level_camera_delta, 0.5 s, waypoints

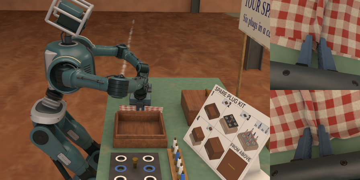R 40 825 1775, 3 95 31, 100 0 -8, 13. L 46 824 1887, -3 86 -51, -100 1 7, 12. Base. Camera 841, 0 36 93, 100 -1 0

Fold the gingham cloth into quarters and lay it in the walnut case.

R501506499499500500492 L500506501501500501494 B500500500
